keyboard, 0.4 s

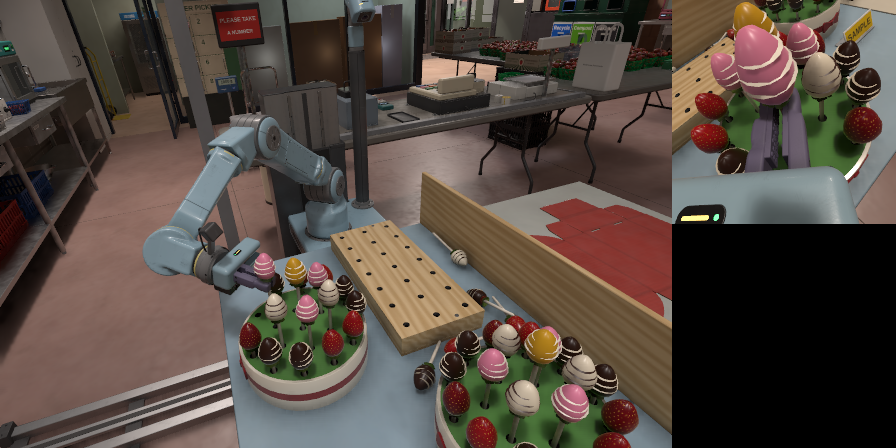R -148 388 492, 91 18 -37, -37 -1 -93, 5. Base. Camera 556, -4 50 87, 100 7 0

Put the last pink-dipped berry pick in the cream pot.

> f10
